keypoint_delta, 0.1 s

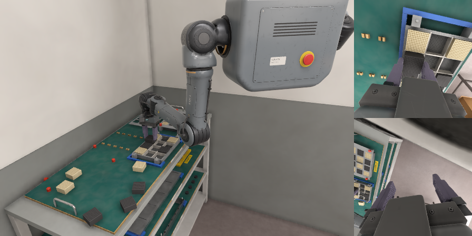R 389 257 1376, 0 100 0, 98 0 18, 94. L -155 594 1081, 0 100 0, 91 0 -41, 46. Base. Camera 656, -1 41 91, 100 3 0

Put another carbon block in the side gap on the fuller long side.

R500500500 L501510499494500503505500498 B500500500
